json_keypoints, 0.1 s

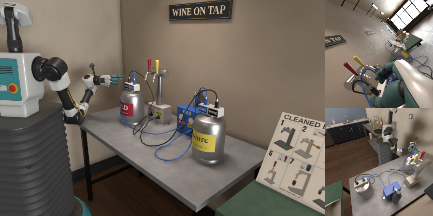R 448 -400 1051, 53 -85 -5, -83 -53 17, 35, tips 15 22 125, 23 72 125, 6 72 125, -10 40 66, -21 39 59. Base. Camera -1074 -841 1363, 94 10 -32, 11 -99 1
{"arm": {"points": [384.7, -298.4, 1056.8, 470.9, -385.7, 1046.8, 425.3, -414.6, 1055.9], "thumb": [14.9, 22.3, 124.6], "index": [23.3, 72.2, 125.0], "middle": [6.4, 71.8, 125.1], "ring": [-10.0, 40.2, 66.1], "little": [-21.4, 38.7, 59.2]}, "base": [0.0, 0.0, 0.000]}

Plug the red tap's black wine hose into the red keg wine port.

{"arm": {"points": [384.4, -285.1, 1086.9, 473.8, -371.6, 1063.7, 404.6, -409.5, 1076.4], "thumb": [15.1, 9.2, 124.5], "index": [23.3, 83.8, 124.9], "middle": [6.3, 84.5, 125.0], "ring": [-10.0, 40.4, 65.4], "little": [-21.1, 38.8, 59.2]}, "base": [0.1, 0.1, 0.000]}
